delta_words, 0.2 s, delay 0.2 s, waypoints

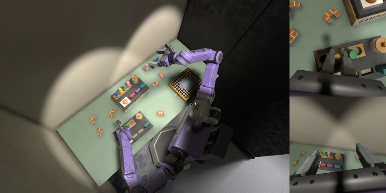R 111 985 660, -72 57 39, 48 0 88, 94. L -100 1342 280, -15 88 46, 95 0 30, 20. Base. Camera 1444, 4 93 37, 100 -5 0

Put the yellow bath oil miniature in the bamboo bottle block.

R right 2 away 2 L up 3 tipaway 0 open 10 B500500500
